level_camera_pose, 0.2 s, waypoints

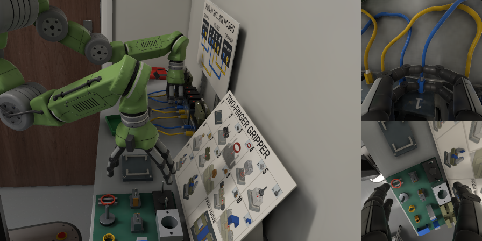R -44 506 635, 12 99 9, 97 -10 -20, 126, tips 18 -74 147, 18 74 147, -18 74 147, -18 -74 147. L 35 611 1225, 4 98 -17, -16 18 97, 0, tips 19 8 130, 18 -6 130, -18 -11 129, -18 11 130. Base. Camera 642, 5 49 87, 99 -10 0
R489627409512599509597490480126t500500500i500500500m500500500r500500500 L509653556504598483484518597000t500500500i500500500m500500500r500500500 B500500500

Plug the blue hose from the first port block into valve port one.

R489626409 Lt500500497i500502496m500505496r500495496
